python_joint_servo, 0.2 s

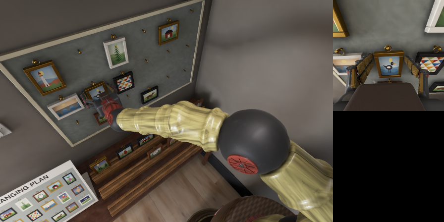R joints -19 11 47 68 46 -28 -37, 883 198 495, 96 -2 -26, -2 -100 1, 101. Torso joints 245. Base. Camera 257 293 1037, 49 -39 -78, -62 -79 1
arm.servo_j([-0.333, 0.194, 0.812, 1.191, 0.797, -0.482, -0.647])
arm.gripper.move(0.101)
torso.move(0.245)
base.move(0.000, 0.000, 0.000)

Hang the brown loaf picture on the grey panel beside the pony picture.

arm.servo_j([-0.333, 0.189, 0.815, 1.195, 0.795, -0.483, -0.645])
